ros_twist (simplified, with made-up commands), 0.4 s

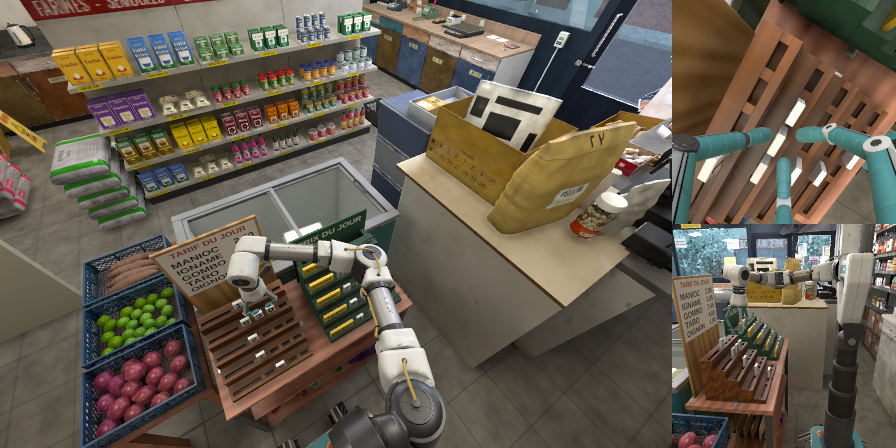R 548 -28 245, 12 0 -99, -99 0 -12, 29, tips 0 -21 200, 18 10 199, -18 10 200. Base. Camera 47 -47 1186, 56 -33 -76, -51 -86 0

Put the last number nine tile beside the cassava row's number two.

twist: {linear: {x: 0.004, y: 0.115, z: -0.101}, angular: {x: 0.00, y: -0.02, z: 0.00}}
gripper: {position: 0.029}
thumb: {thumb_x: 0.000, thumb_y: 0.000, thumb_z: 0.000}
index: {index_x: 0.000, index_y: 0.000, index_z: 0.000}
middle: {middle_x: 0.000, middle_y: 0.000, middle_z: 0.000}
cmd_vel: {linear: {x: 0.000, y: 0.000}, angular: {z: 0.000}}
